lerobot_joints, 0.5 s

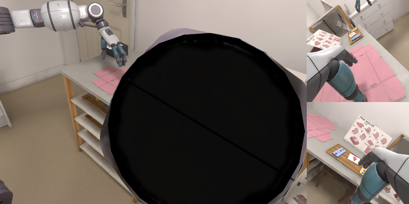R joints 33 120 -41 123 23 -5 86, 542 -538 171, 13 4 -99, 98 11 13, 119, tips 21 -14 152, 30 130 154, 6 130 155. L joints 94 39 -63 76 104 -72 -60, 814 144 125, 0 -9 -100, -3 100 -9, 119, tips 21 14 152, 30 -130 154, 6 -130 154. Torso joints 418. Base. Camera 135 -665 641, 64 47 -60, 64 -76 9
{"right_j1.pos": 33.3, "right_j2.pos": 120.2, "right_j3.pos": -41.3, "right_j4.pos": 123.3, "right_j5.pos": 23.3, "right_j6.pos": -5.5, "right_j7.pos": 85.6, "right_grip.pos": 100, "right_thumb_x.pos": 21.3, "right_thumb_y.pos": -13.6, "right_thumb_z.pos": 151.9, "right_index_x.pos": 30.0, "right_index_y.pos": 129.6, "right_index_z.pos": 153.6, "right_middle_x.pos": 5.7, "right_middle_y.pos": 130.3, "right_middle_z.pos": 154.5, "left_j1.pos": 93.8, "left_j2.pos": 38.6, "left_j3.pos": -62.9, "left_j4.pos": 76.4, "left_j5.pos": 104.2, "left_j6.pos": -72.4, "left_j7.pos": -59.9, "left_grip.pos": 100, "left_thumb_x.pos": 21.4, "left_thumb_y.pos": 13.5, "left_thumb_z.pos": 151.9, "left_index_x.pos": 29.9, "left_index_y.pos": -129.6, "left_index_z.pos": 153.6, "left_middle_x.pos": 5.8, "left_middle_y.pos": -130.1, "left_middle_z.pos": 154.5, "t1.pos": 417.6, "forward.pos": 0.0, "left.pos": 0.0, "turn_left.pos": 0.0}

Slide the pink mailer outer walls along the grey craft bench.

{"right_j1.pos": 36.9, "right_j2.pos": 107.6, "right_j3.pos": -41.0, "right_j4.pos": 121.7, "right_j5.pos": 17.5, "right_j6.pos": -10.2, "right_j7.pos": 81.5, "right_grip.pos": 100, "right_thumb_x.pos": 21.2, "right_thumb_y.pos": -13.5, "right_thumb_z.pos": 151.9, "right_index_x.pos": 30.0, "right_index_y.pos": 129.5, "right_index_z.pos": 153.6, "right_middle_x.pos": 5.7, "right_middle_y.pos": 130.2, "right_middle_z.pos": 154.5, "left_j1.pos": 93.8, "left_j2.pos": 38.6, "left_j3.pos": -62.9, "left_j4.pos": 76.4, "left_j5.pos": 104.2, "left_j6.pos": -72.4, "left_j7.pos": -59.9, "left_grip.pos": 100, "left_thumb_x.pos": 21.4, "left_thumb_y.pos": 13.5, "left_thumb_z.pos": 151.9, "left_index_x.pos": 29.9, "left_index_y.pos": -129.6, "left_index_z.pos": 153.6, "left_middle_x.pos": 5.8, "left_middle_y.pos": -130.1, "left_middle_z.pos": 154.5, "t1.pos": 417.6, "forward.pos": 0.0, "left.pos": 0.1, "turn_left.pos": 0.0}
